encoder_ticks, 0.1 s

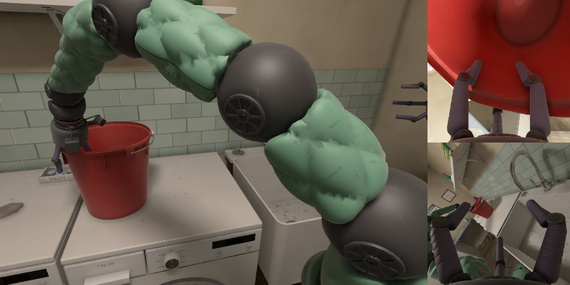R joints 52 15 15 95 71 85 54, 493 -410 1217, 67 74 -7, 71 -66 -23, 102. L joints 39 33 7 67 -17 40 134, 574 649 1065, 32 19 -93, -20 -94 -26, 68. Torso joints 308. Camera -119 415 1393, 89 -24 -39, -26 -97 2
2638,2223,2215,3126,2853,3014,2664,102,2487,2420,2129,2807,1852,2501,3574,68,308

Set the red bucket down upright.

2638,2223,2215,3126,2853,3014,2664,102,2486,2421,2129,2806,1850,2502,3574,69,308
